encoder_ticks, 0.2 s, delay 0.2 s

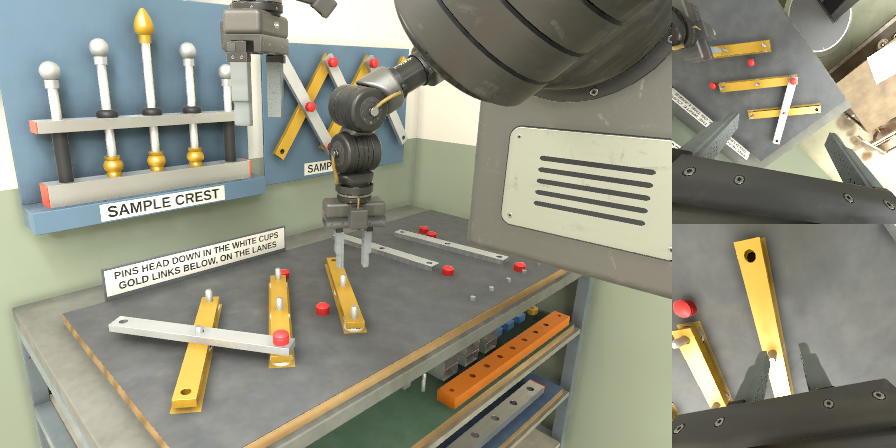R joints 92 14 -120 89 -61 2 21, 535 -138 82, 1 0 -100, -58 -82 0, 38. L joints 139 9 -130 108 -47 38 -142, 482 110 376, 0 0 -100, -54 84 0, 110. Torso joints 875. Camera -56 524 433, 66 -69 -30, -72 -70 1
3098,2205,685,3062,1355,2074,2283,38,3629,2150,575,3273,1510,2477,436,110,875

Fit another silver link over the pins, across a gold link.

3147,2343,632,3130,1382,2082,2076,42,3631,2152,574,3273,1510,2477,435,110,874
